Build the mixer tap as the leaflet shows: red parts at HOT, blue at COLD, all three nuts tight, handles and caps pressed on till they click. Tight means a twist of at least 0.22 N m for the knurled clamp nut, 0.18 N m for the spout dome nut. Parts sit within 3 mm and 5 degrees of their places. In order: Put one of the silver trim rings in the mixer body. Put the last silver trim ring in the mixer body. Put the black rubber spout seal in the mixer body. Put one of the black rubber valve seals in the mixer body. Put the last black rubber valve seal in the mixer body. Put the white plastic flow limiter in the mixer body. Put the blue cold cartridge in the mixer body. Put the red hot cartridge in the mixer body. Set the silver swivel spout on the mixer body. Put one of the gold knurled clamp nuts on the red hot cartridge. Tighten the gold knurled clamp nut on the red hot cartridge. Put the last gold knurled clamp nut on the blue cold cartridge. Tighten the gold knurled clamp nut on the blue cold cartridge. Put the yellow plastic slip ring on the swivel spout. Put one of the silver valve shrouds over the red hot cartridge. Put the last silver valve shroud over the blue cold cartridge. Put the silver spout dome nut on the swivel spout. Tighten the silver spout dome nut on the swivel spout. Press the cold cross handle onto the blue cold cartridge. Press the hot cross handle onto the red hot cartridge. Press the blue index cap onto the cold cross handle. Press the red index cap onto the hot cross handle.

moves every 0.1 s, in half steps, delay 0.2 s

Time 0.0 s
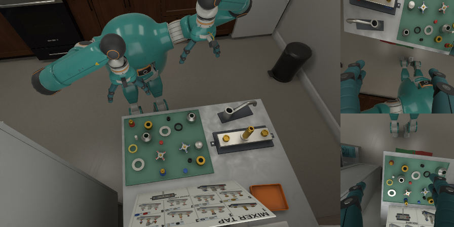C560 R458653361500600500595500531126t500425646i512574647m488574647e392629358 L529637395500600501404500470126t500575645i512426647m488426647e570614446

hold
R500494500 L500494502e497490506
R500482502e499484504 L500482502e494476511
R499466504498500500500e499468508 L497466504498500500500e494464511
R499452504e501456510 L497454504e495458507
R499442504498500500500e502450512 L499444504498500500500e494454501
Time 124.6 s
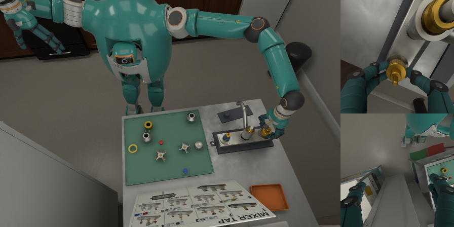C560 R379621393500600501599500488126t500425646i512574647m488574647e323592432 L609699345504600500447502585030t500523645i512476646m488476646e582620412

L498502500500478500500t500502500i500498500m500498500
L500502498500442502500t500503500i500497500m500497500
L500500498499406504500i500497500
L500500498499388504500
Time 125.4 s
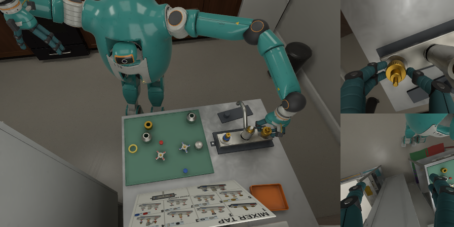C560 R379621393500600501599500488126t500425646i512574647m488574647e323592432 L608699344501600501401501516038t500527645i512472647m488472646e581621410

L500500500498384500500t500501500
L502500500500384500500
L502500498500384500500
L500500498500384500500
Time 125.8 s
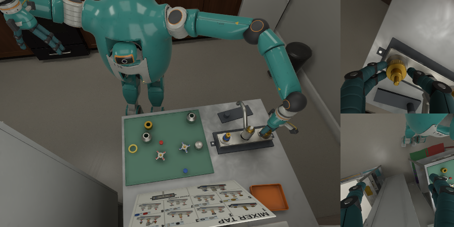C560 R379621393500600501599500488126t500425646i512574647m488574647e323592432 L608699344501600501424502435040t500529645i512471647m488471646e581620410

L500500500500384500500
L502500500498384500500
L502500500498384500500
L500500500500384500500
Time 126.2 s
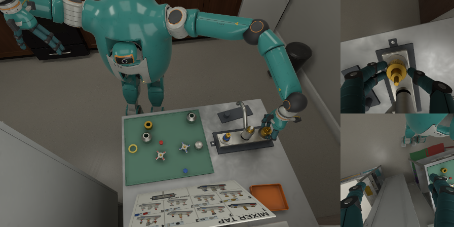C560 R379621393500600501599500488126t500425646i512574647m488574647e323592432 L609699344501600502499502400041t500529645i512471647m488471646e580620409

L500500500500384500500
L500500500500384500500e496492499
L502500502498382500500
L502500502498382500500
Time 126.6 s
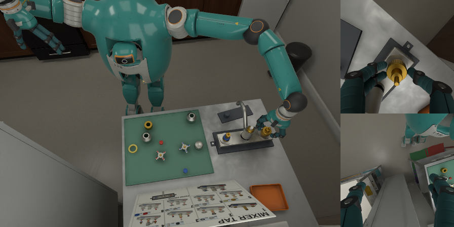C560 R379621393500600501599500488126t500425646i512574647m488574647e323592432 L609699344501600502575500434041t500529645i512471647m488471646e580620409

L502500502500384502500
L500500502500386502500
L498500502500384500500
L498500500500384500500
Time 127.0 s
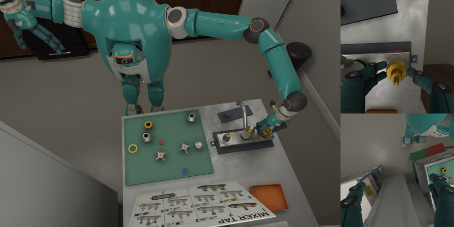C560 R379621393500600501599500488126t500425646i512574647m488574647e323592432 L609699344501600501599499515041t500529645i512471647m488471646e580619409

L500500500500384500500
L500500502500384500500e496492497
L500500502500392500500
L498500500498432500500
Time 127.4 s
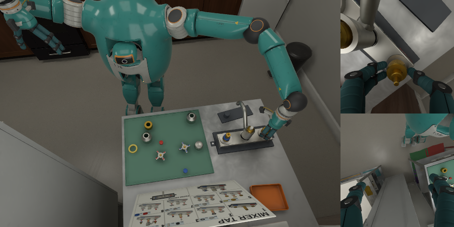C560 R379621393500600501599500488126t500425646i512574647m488574647e323592432 L609699344501600501562498579041t500529645i512471647m488471646e580619409

L498504500500474500500
hold
hold
L500500500500506500500t500497500i500504500m500503500
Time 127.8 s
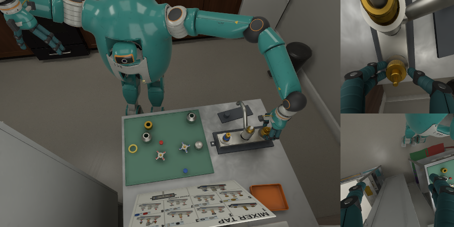C560 R379621393500600501599500488126t500425646i512574647m488574647e323592433 L609699345501600501504498600041t500529645i512471647m488471646e580618409

L500500500500514500500t500490500i500511500m500511500
L502500500500532500500t500493499i500506499m500505499
L502500500500552500500t500501500i500501500m500499500
L502500500500578500500t500489496i500509497m500508497
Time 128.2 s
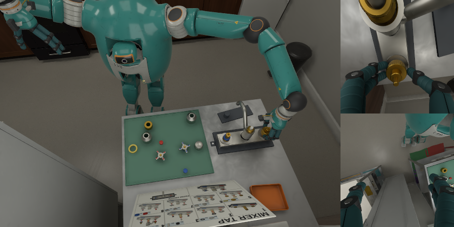C560 R379621393500600501599500488126t500425646i512574647m488574647e323592433 L609699344501600501508498600035t500527645i512475647m488474646e580618409

L502500500500600500500t500477491i500518494m500517495
L502500500500610500500t500469486i500525491m500524492
L500500498500612500500i500524491
L500500498500610498500i500525491m500523492
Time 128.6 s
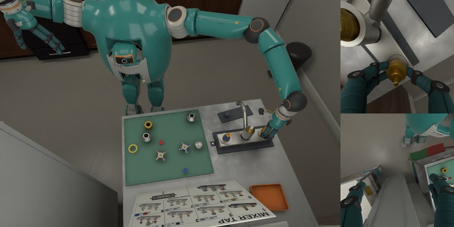C560 R379621393500600501599500488126t500425646i512574647m488574647e323592433 L609699344501600501559499581031t500525645i512476646m488476646e580618409

L500498498500612498500
L500498498502612500500e497498495
L500500498502612500500
L498498498500612500500
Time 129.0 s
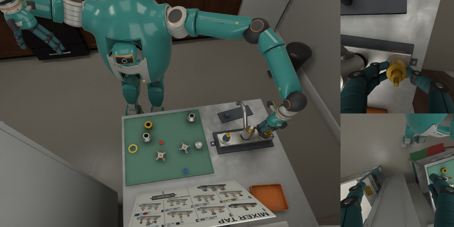C560 R379621393500600501599500488126t500425646i512574647m488574647e323592433 L609699344501600501599499511030t500524644i512477646m488477646e580619410

L498498498500610500500
L498500498500612500500
L498498500500612498500
L498498500500612498500
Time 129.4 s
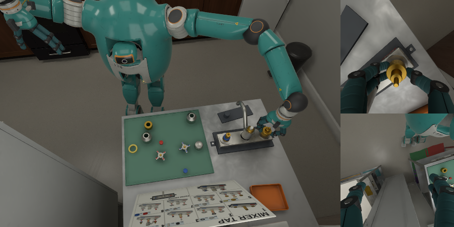C560 R379621393500600501599500488126t500425646i512574647m488574647e323592432 L609699344501600501582500443030t500524644i512477646m488477646e580620409

L498500500500612500500
L498500500500612500500
L498498500500614500500e500498498
L498498500500612500500
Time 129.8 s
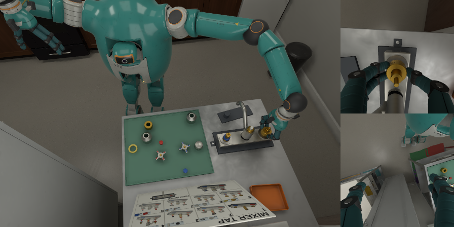C560 R379621393500600501599500488126t500425646i512574647m488574647e323592433 L609700344501600502503502400030t500524644i512477646m488477646e580620409

L498498502500612500500
L498498502500612500500
L498500502500614500500
L500500502500612500500
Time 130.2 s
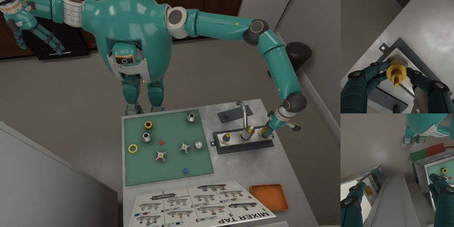C560 R379621393500600501599500488126t500425646i512574647m488574647e323592432 L609700344501600501428502430030t500524644i512477646m488477646e581620410

L500498502500612500500
L500498502502614500500
L500498502502614500500e498496498
L500498500500610500500
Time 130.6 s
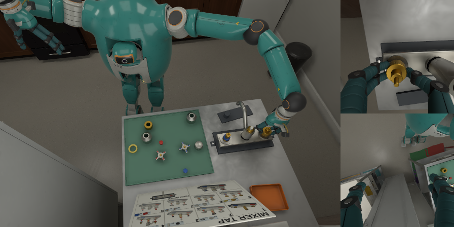C560 R379621393500600501599500488126t500425646i512574647m488574647e323592433 L608700344501600501400501506030t500524644i512477646m488477646e581621410

L500498500500604500500
L500498500500566500500
L500498500500524500500
hold
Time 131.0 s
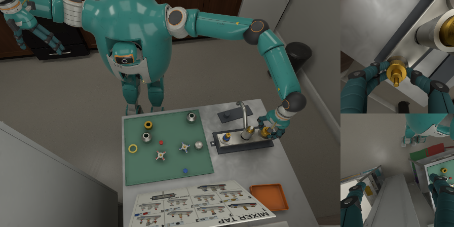C560 R379621393500600501599500488126t500425646i512574647m488574647e323592433 L608700344501600501436500577030t500524644i512477646m488477646e581621410

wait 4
L500496500
hold
hold
Lt500484495i500513496m500512497
L500496500500498500500t500499500i500501500m500501500
L500496500500490500500t500501500i500499500m500499500
L500498500500478500500t500502500i500497500m500497500
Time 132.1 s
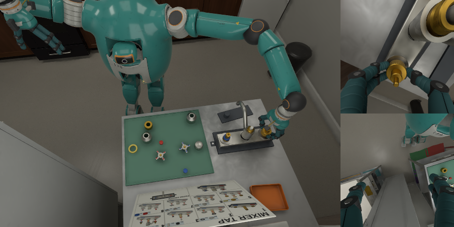C560 R379621393500600501599500488126t500425646i512574647m488574647e323592433 L609700344501600501444500583030t500524644i512477646m488476646e581621411

L500500500500442500500t500502499
L498500500500404500500i500498500
L498500500500388500500
L500502500500384500500i500498500m500499500
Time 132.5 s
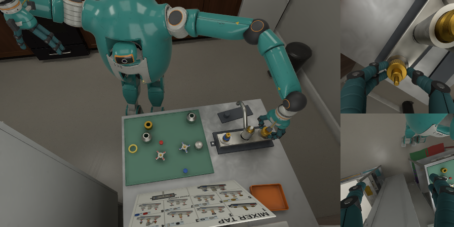C560 R379621393500600501599500488126t500425646i512574647m488574647e323592433 L609699344501600501428500569036t500527645i512474647m488474646e581621411

L500502500500384500500t500501501
L500500498498382500500m500499500
L500500498498384500500t500501501m500499500e497490495
L500500500500384500500t500501500m500499500
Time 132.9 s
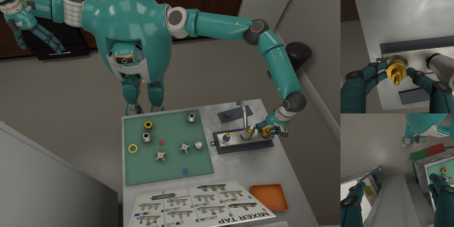C560 R379621393500600501599500488126t500425646i512574647m488574647e323592433 L609699344501600502400501502038t500528644i512472647m488473646e581621410

L500498498500382502500t500501500
L502500500498382500500
L502500500498382500500
L502500500500384500500
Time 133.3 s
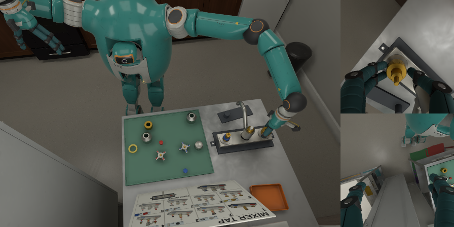C560 R379621393500600501599500488126t500425646i512574647m488574647e323592432 L608699344501600502442502419041t500529645i512472647m488472646e580620409

L500500500500384500500
L500500500500384500500
L502500500498384500500
L502500500498384500500
